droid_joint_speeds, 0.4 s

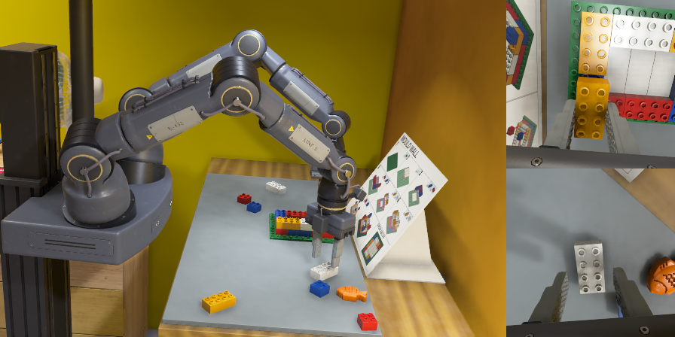R joints -9 62 3 71 -28 54 -18, 582 -90 60, 0 0 -100, 72 -69 0, 48. L joints 1 55 3 71 -27 57 -71, 594 201 87, 0 0 -100, -100 -7 0, 31. Torso joints 549. Base. Camera 475 -1299 666, -6 95 -32, 99 9 7

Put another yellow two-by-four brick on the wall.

[0.00, 0.00, 0.00, 0.00, 0.00, 0.00, 0.00, 0.57, 0.01, 0.02, 0.00, -0.01, 0.00, -0.02, -0.01, 0.84, 0.000, 0.000, 0.000, 0.000]
